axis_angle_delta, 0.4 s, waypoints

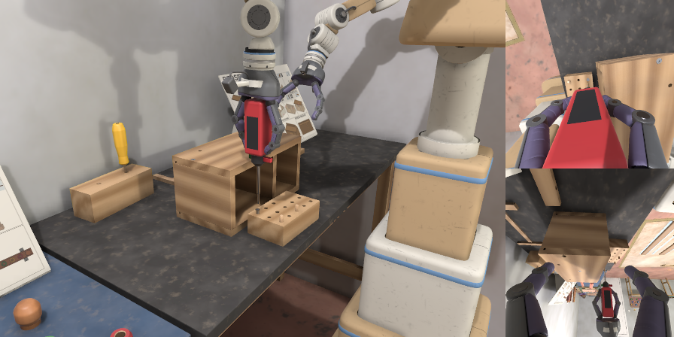R 378 48 199, 0 66 -75, -100 1 1, 109, tips 0 -63 146, 0 63 146. L 301 342 197, 2 2 -100, 99 -11 2, 34, tips 0 23 144, 0 -28 145. Base. Camera -109 963 430, 52 -77 -36, -83 -56 0

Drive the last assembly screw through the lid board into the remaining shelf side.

right position: 0.0 -0.1 0.0; gripper: 11.0; thumb: 0.0 0.0 0.0; index: 0.0 -0.1 0.1
left position: 0.0 0.2 -0.7; rotation: -0.17 0.14 0.98 0.4; gripper: 2.0; thumb: 0.0 -4.3 -2.8; index: 0.0 6.1 -4.6
base: 0.0 0.0 0.0
